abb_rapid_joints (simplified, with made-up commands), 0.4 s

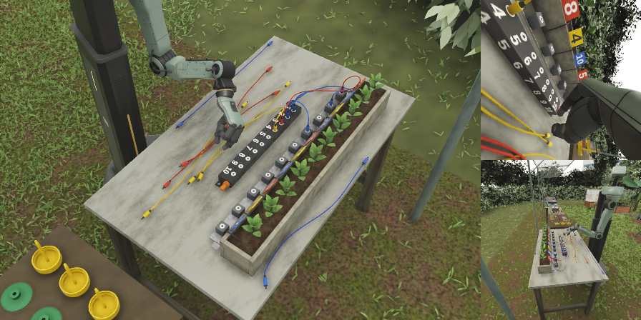R joints 73 3 116 -36 -79 -13, 82 -505 892, -63 -12 -77, 18 -98 1, 8, tips 20 37 149, 21 75 150, 8 52 90, -13 48 80. Torso joints 642. Base. Camera -545 -1541 2270, 36 52 -77, 83 -56 0
MoveAbsJ [73.0,2.6,115.6,-36.3,-78.9,-12.9], v10, fine, tool0;
g_MoveTo 8.1;
Set_thumb [19.5,36.5,148.6];
Set_index [21.0,75.4,150.0];
Set_middle [8.2,52.0,90.1];
Set_ring [-13.3,48.5,79.7];
Set_torso [641.8];
Set_base [0.0,0.0,0.0];

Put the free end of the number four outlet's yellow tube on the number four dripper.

MoveAbsJ [85.4,-6.9,116.8,-22.3,-51.1,-40.7], v200, fine, tool0;
g_MoveTo 8.3;
Set_thumb [20.0,36.2,148.6];
Set_index [21.0,75.6,150.0];
Set_ring [-13.3,48.3,79.4];
Set_base [0.1,0.0,0.0];
